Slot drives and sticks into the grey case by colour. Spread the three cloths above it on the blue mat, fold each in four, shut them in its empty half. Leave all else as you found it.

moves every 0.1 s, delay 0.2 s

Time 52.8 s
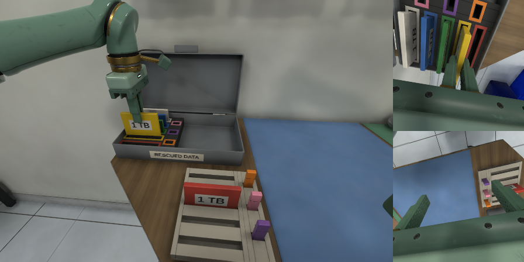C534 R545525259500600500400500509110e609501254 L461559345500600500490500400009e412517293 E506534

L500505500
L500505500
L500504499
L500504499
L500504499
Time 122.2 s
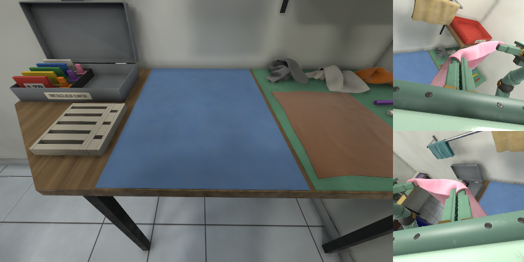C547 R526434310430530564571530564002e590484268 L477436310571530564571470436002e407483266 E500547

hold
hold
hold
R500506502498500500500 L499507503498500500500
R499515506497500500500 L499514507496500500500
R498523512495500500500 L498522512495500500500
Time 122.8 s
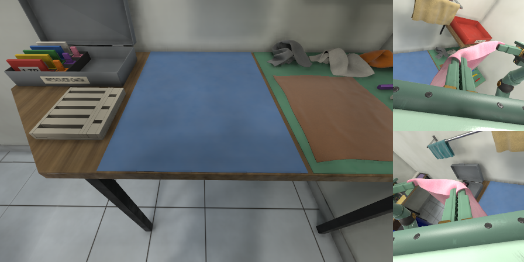C549 R525435311430531564571531563002e591484269 L477436311571530564571470436002e406483267 E500549

R498527514493500500500 L498526514494500500500
R498529514493500500500 L497528515493500500500
R498529514493500500500 L498528515492500500500
R498529515493500500500 L498528516493500500500
R498529516493500500500 L498528516493500500500
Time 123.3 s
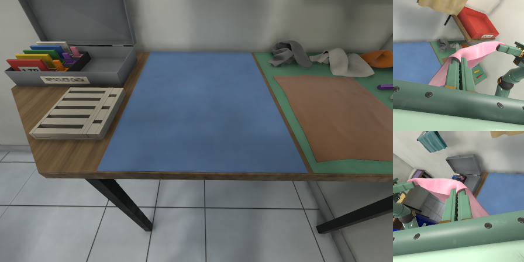C549 R524449319430538560571538559002e594493274 L476451319571537560571462440002e402491272 E500549

R498528516493500500500 L499528516492500500500
R499528516493500500500 L499528517492500500500
R499528516493500500500 L499527517493500500500
R499527516493500500500 L499527517493501500500
R500527516493500500500 L499526517493500501500
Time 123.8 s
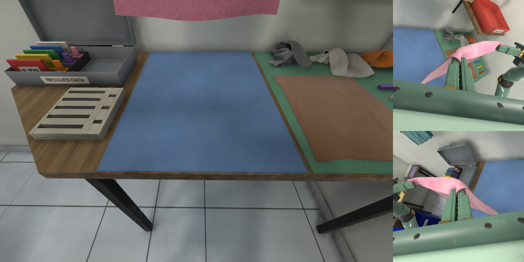C549 R524465328430546554571545554002e596502280 L476467328571545554570454446002e400500277 E500549

R500527517493500500500 L499526517493500501500
R500527518494500500500 L500525518494500500500
R500526519494500500500 L500525520495500500500
R500525520495501500500 L500525520495500500500
R500524521495501500500 L500524521494500500500
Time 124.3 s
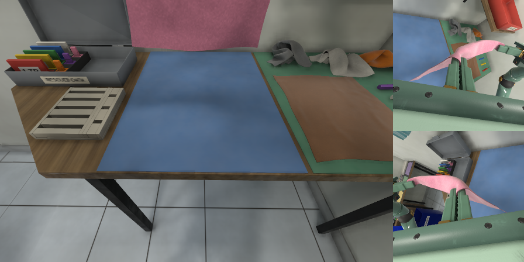C549 R523480339429552548571552548002e595509284 L475482339571552548571448451002e401507281 E500549

R500525522495500500500 L500524522494499500500
R500524521495500500500 L500524522495499500500
R501524520494500500500 L500524521495500500500
R501525519494500500500 L500524520495500500500
R500526518495501500500 L500524519495499499500
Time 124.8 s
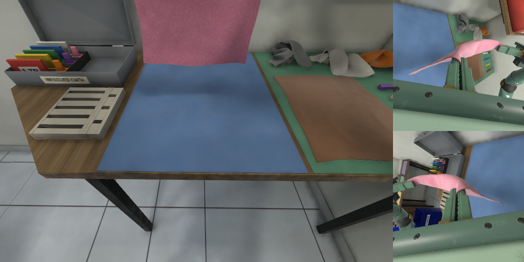C549 R524494351429557542571557542002e592515287 L475496351571557541571443457002e404512285 E500549

R500526516495501500500 L500526517495499500500
R500527514494500500500 L499527514494500500500
R500527511494500500500 L500527511494500500500
R500517506 L500516506
L500504501499500500500
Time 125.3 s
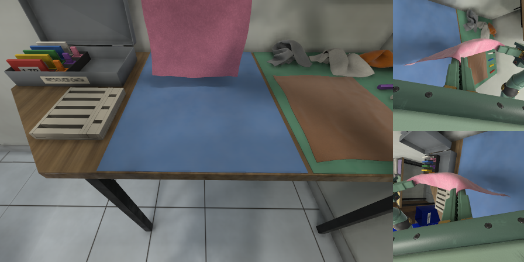C549 R523509360429561536571561535002e589521290 L475511360571561535571439464002e407518289 E500549

hold
hold
hold
hold
hold
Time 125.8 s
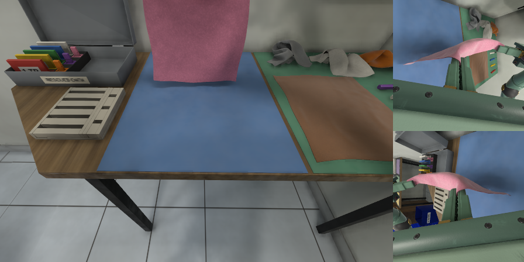C549 R524511360430561536571561535002e589521290 L475512361571561535571439465002e408519289 E500549

L499499499
hold
hold
hold
R500512498496500500500 L501511498497500500500
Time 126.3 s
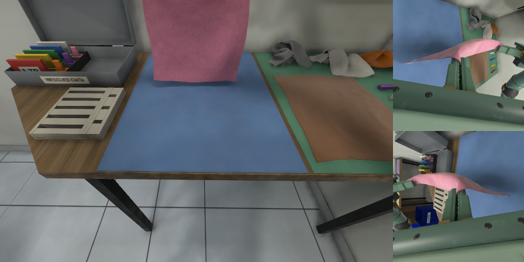C549 R524511360430561536571561535002e589521290 L475512361571561535571439465002e407519289 E500549

R500525496492500501500e502516502 L501523496493500500500
R500529488491500501500e508520501 L500528489491500500500
R500526478491500500500e514519497 L500526479491500500500
R500524474491499500500e515518495 L500524474491500500500
R499524474491499500500e513518495 L500524475491500500500
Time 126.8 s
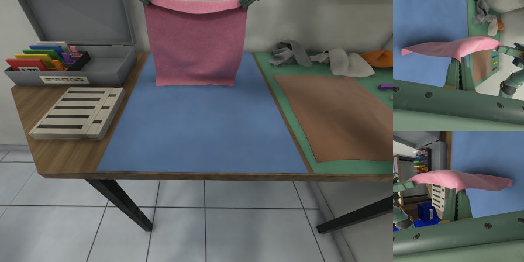C549 R524522355429565528571565527002e593529290 L475523356571565528571435472002e403525288 E500549

R499524475492500500500 L500524476492500500500
R500523475492500500500 L500524475492501500500
R500522474492499500500 L500522474492501500500
R500522473492499500500 L499522474492500500500
R500521473492500500500 L499522474492500500500
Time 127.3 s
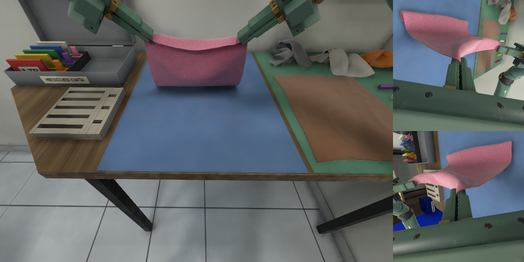C549 R523536342429568518571569517002e601539286 L475537342571568517571431482002e395534285 E500549

R500521473492500500500 L500522474492501500500
R500522474493499500500 L500521474493501500500
R500522474494499500500 L500522474494500500500
R500521473495500500500 L500522474495500500500
R500520474495500500500 L500521474495500501500
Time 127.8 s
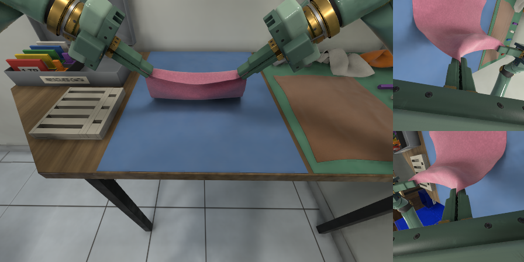C549 R523548328429570509571570508002e607548281 L475550328571570509570429491002e388542279 E500549

R500520473495499500500 L500521474495500501500
R499520473495499500500 L500521474495501500500
R500519472495500500500 L500519473495501500500
R500518472495500500500 L500518472495500500500
R500516471 L500517471
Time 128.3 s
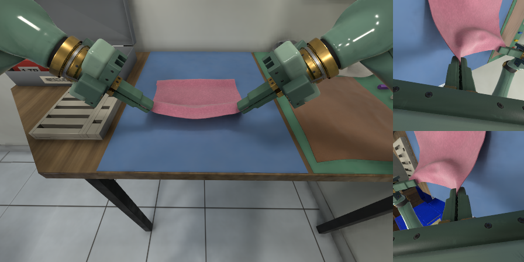C549 R523560313429571503571571502002e613556274 L475561313571571502571429498002e382548273 E500549

R500515471 L499516471
R500513472499500500500 L499513473499500500500
R500511476 L500511476
R500508480 L500509481
R500505485 L500506486
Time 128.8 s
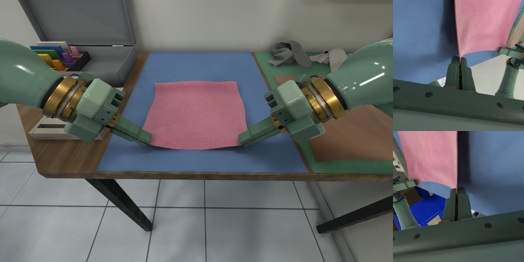C549 R523568299429571501571571499002e619561266 L475569299571570500570429500002e377552265 E500549

R500502492 L500502492
L500500497
hold
hold
hold
R500499500500500500512 L500499500500500500512
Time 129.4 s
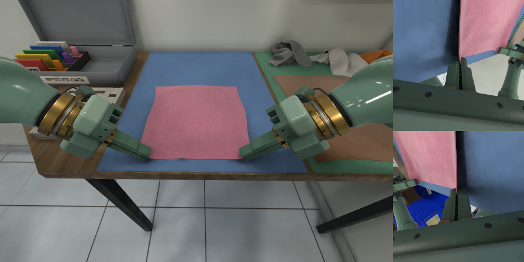C549 R523570295429571500571571499002e620562264 L475571295571571500571429500002e375553263 E500549

hold
hold
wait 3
R507497499500500500504 L493497499500500500504
R515494499500500500509 L485493499501500500509
R522487499 L478486498
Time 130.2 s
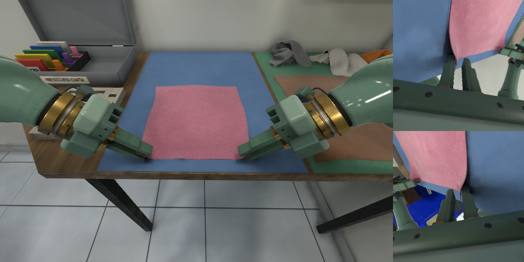C549 R523570295429571500571571499014e621561263 L475571295571570500570429500015e375552262 E500549

R525482499 L476482498500501501500
R518485500502498496500 L483485500501502505500
R508492501503496491503 L492491501502504509503
R503496503503494487500 L496496502503505512500
R502498504503494486500 L498497503504506514500
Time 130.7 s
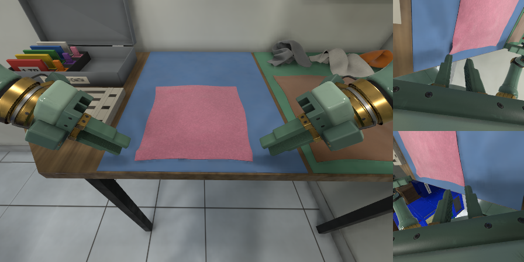C549 R534563295432574500574568502026e625555260 L465564295567574500574433497026e372547259 E500549

R501499506504494485500 L499497506504506515500
R501499508504494485500 L499498508504506515500
R500498510504494485500 L499498510504506515500
R500498511504494486503 L500498511504506515503
R500499513504494486500 L500498513504506515500
